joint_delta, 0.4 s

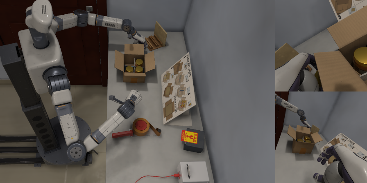R joints -8 54 15 121 91 -61 -16, 448 -284 222, 10 41 -91, 78 53 33, 31, tips 15 24 124, 24 70 126, 6 69 125, -10 41 66, -21 39 59. L joints 65 31 -72 58 77 -45 5, 720 186 86, -6 -16 -98, -94 35 0, 47, tips 15 -12 124, 24 -74 126, 6 -74 125, -10 -40 64, -21 -39 58. Torso joints 747. Base. Camera 53 -1085 1550, 28 51 -81, 92 -39 7

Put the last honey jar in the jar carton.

R498500503501501500499500t500500500i501500500m500500500r500500499l500500500 L523476525417544476418484t502469494i498516497m500516496r500500496l501499496 B500500500
